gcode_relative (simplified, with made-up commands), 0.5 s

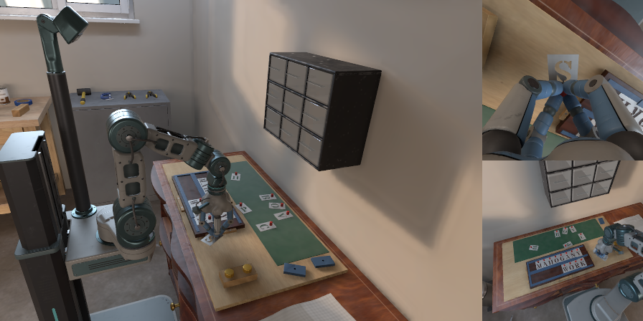R 371 -146 79, 0 0 -100, 23 97 0, 7, tips 0 -12 157, 13 0 157, 0 14 157, -13 0 157. Base. Camera 91 -989 775, 36 83 -43, 93 -37 4

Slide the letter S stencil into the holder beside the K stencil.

G91 G1 X11.2 Y48.3 Z-1.0 A0.5 B0.0 C-20.1 S0.0
